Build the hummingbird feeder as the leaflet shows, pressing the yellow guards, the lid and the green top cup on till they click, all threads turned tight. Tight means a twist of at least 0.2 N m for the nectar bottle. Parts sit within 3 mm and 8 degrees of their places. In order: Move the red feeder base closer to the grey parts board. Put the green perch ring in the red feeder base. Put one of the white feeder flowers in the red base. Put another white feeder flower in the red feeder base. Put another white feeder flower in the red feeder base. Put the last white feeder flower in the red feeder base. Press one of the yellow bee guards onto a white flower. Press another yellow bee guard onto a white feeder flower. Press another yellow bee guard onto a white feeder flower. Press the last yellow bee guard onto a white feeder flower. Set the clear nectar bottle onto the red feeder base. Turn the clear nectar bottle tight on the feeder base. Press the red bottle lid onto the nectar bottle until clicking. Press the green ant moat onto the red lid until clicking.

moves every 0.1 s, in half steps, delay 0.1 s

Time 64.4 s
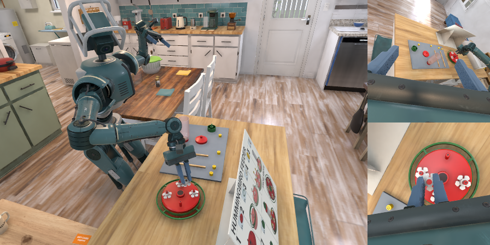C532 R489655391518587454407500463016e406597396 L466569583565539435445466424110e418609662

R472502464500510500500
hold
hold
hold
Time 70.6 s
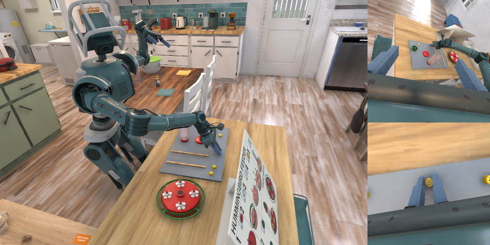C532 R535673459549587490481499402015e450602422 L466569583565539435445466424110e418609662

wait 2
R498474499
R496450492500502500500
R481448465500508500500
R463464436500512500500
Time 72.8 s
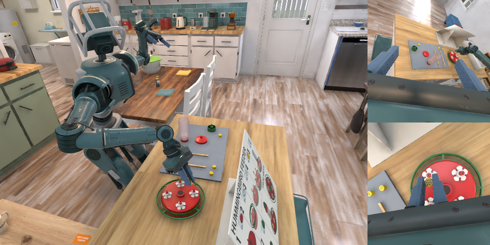C532 R497656395540586469441499420015e402597396 L466569583565539435445466424110e418609662

R503502500
R513506493
R523512487
R520518490
R509520494
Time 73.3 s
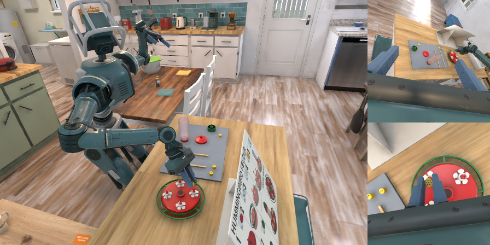C532 R500658393540586469441499419015e405597396 L466569583565539435445466424110e418609662

R501520498
R500520500
R500520500e506496499
R500518500
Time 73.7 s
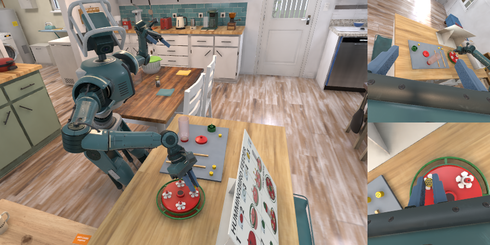C532 R500662392541586469441498419015e406598396 L466569583565539435445466424110e418609662

R500522500
R500528500
R503522500
R497524500
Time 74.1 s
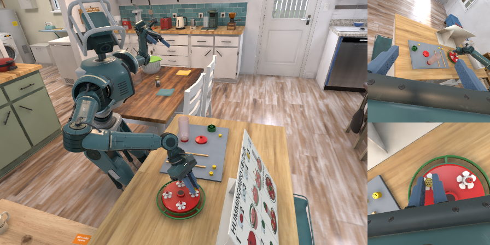C532 R501664392541585468441499419015e406598397 L465569584566539435445466424110e419609662

hold
hold
R497518500
R497514500
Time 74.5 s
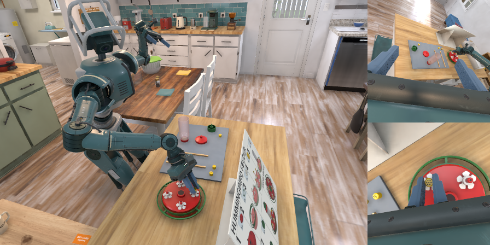C532 R501664392542585468441499419015e406598396 L465569584566539435445466424110e419609662

R497508500
R497504500
R499502502
hold
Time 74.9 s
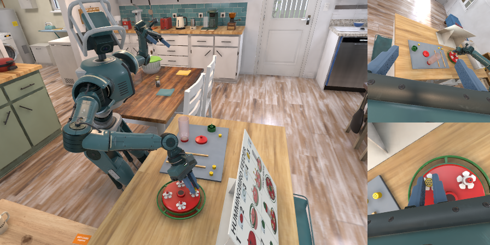C532 R501664393541586469441499419015e406598396 L466569583565539435445466424110e419609662

R500502500
hold
R498502499502500501515
hold
hold
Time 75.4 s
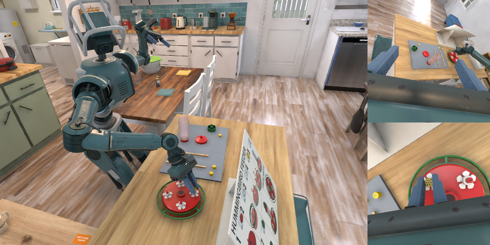C532 R500664392541586469441499419024e406598396 L466569583565539435445466424110e419609662

hold
R502494501
R502474504
R506454512500498500500
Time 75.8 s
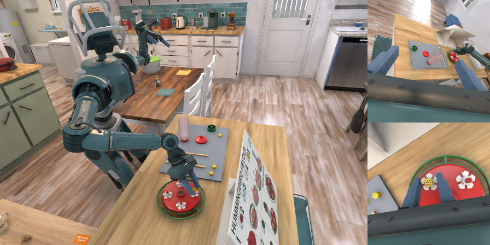C532 R501662393541586469441499419030e406597396 L466569583565539435445466424110e419609662

R517458543499492502500
R530474576499486502503
R538486595499482502500e550490513 Le499500502
R540490599502480501500e553486516
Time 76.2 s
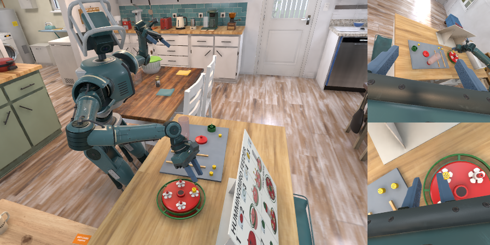C532 R506656406542586473448498414033e412596398 L466569583565539435445466424110e419609662

R539492600502480501500
R539494598502482501500
R538496599500482500500
R539494600500482500500
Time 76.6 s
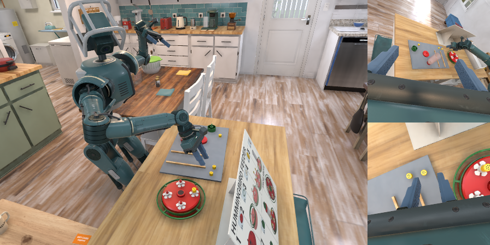C532 R515654427545587479461498408033e425594403 L466569583565539435445466424110e418609662

R539498600500480503500
R540502599500480503500e567494541
R539510598502480501500e564494544 Le497498500
R539514598501482498500
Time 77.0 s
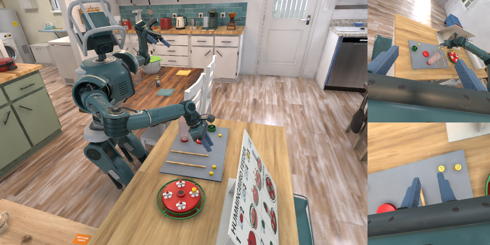C532 R524654449547587486475498403033e439593411 L466569583566539435445466424110e419609662

R537518596500482500500
R538516599500480500500
R539520598502480501500
R537522596502482501500
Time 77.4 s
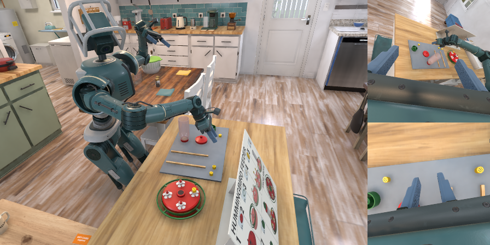C532 R532658470547588493488498401033e452596423 L466569583565539435445466424110e418608662

R539522598500482500500e551512569
R537520596500480500500e547510574
R533516585500482500500e536510565
R526514568502486501500
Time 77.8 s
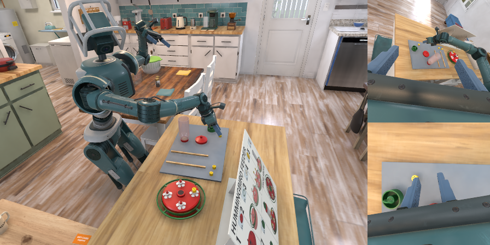C532 R540663490547588499502498400033e461598438 L466569583566539435445466424110e418608662

R515510539
R505502514501498498500
hold
hold
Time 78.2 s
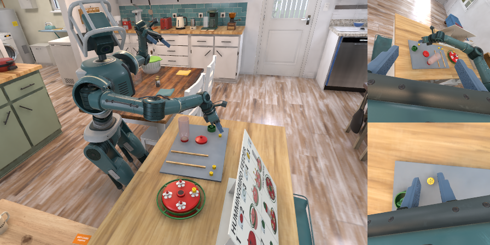C532 R541664495547588501505499400033e463599442 L466569583565539435445466424110e418608662

R503522500500500497500
R503542500501500496500
R500548500500500497500
R500538500
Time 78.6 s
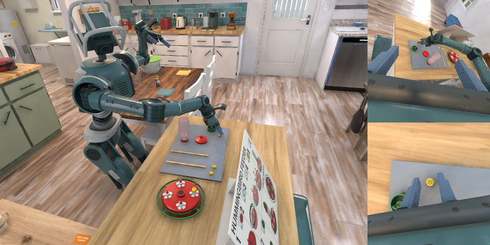C532 R542670495549587501505499400033e463603443 L466569583565539435445466424110e418608662

R499522502
R500508500
hold
R501500498500500500467
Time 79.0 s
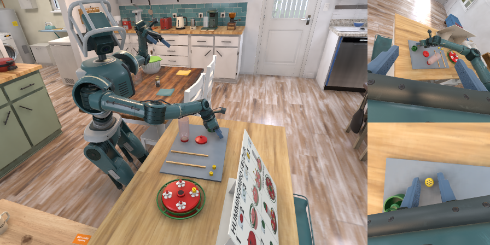C532 R542673495549587501505498400033e463605443 L466569583565539435445466424110e418608662

hold
hold
hold
hold
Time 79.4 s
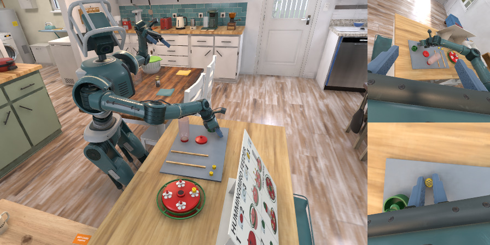C532 R542673495549587501505498400015e463605443 L466569583565539435445466424110e418608662

hold
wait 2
R498472499
R494448491500502500500
R476448462500508500500
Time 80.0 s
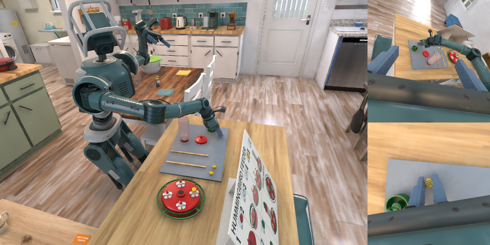C532 R542668494549587501504498400015e463602442 L466569583565539435445466424110e418608662

R452468431500514500500
R442482411500518500500e455476418
R440490407500520500500e448480423
R438492407499522502500e443486426
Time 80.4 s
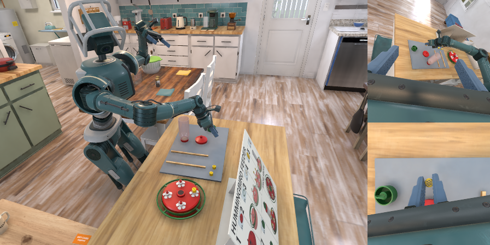C532 R531663477550587495492499400015e454597426 L466569583565539435445466424110e418609662

R438492407499520502500e439490431
R439492405502520501500e434492435
R440492407502520501500
R439492408500520500500
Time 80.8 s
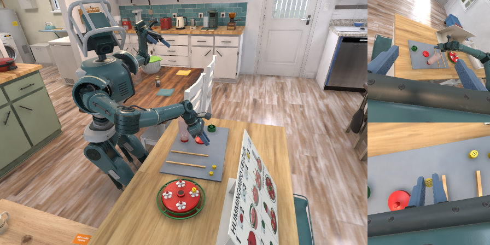C532 R517661457548587488478499403015e439595411 L466569583565539435445466424110e418609662

R439494408499520502500
R440492407499520502500
R440492407500520500500
R439492408500520500500
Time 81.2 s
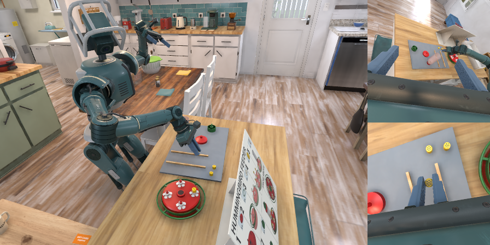C532 R504659437546587481464499407015e422596401 L466569583565539435445466424110e418609662

R441492409500520500500
R441490409500520500500
R439490408500522500500
R444492412500520500500
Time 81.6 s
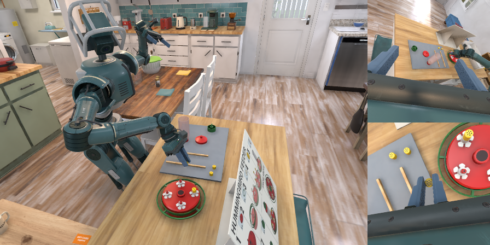C532 R491657418543587475450499413015e402597396 L466569583565539435445466424110e418609662

R451494422499516502500
R470496454499510502500
R489498484
hold
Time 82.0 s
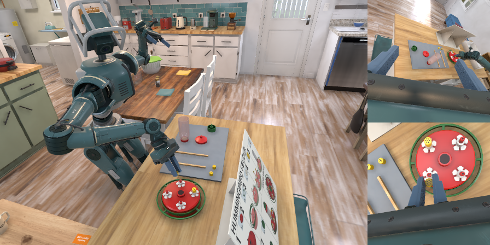C532 R484656407540587471443499418015e393598395 L466569583565539435445466424110e418608662

hold
R513508493
R525514487
R520518490
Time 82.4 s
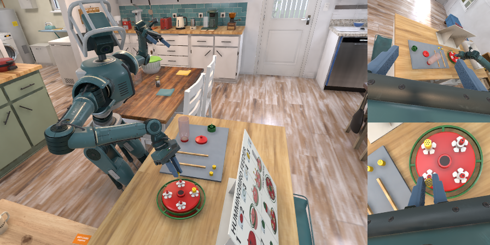C532 R486657406540587471443499418015e395598395 L466569583565539435445466424110e418608662

R510520497
R503520500
R500520500
R500520500
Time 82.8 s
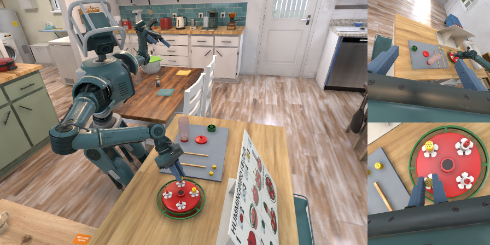C532 R488662405540587471443499418015e397598395 L466569583565539435445466424110e418608662

R500518500
R500516500
R500516500
R500522500
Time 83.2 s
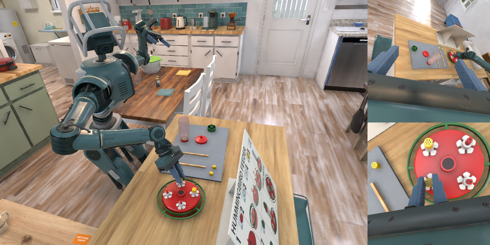C532 R488663405541586470443499418015e397598395 L465569584566539435445466424110e418608662

R500526500502500501500
hold
R500524500
R500520500
R500514500
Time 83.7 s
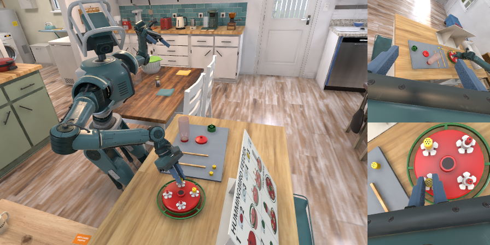C532 R488664405542586470443499418015e397599395 L465569584566539435445466424110e418609662

R500508500
R500504500
hold
hold
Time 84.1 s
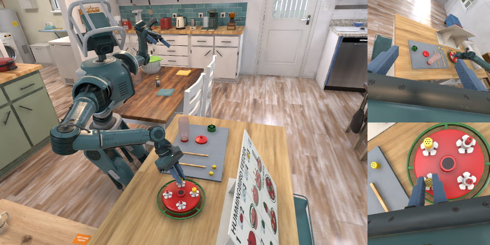C532 R488664405541586470443499418015e397599395 L466569583565539435445466424110e418608662

R500500500500500500500
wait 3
R500500500500500500515
hold
hold
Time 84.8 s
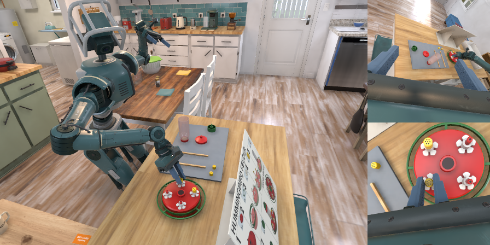C532 R488664405541586470443499418026e397599395 L466569583565539435445466424110e418608662

hold
R500492500
R502470501502500501500
R514458508502498501500
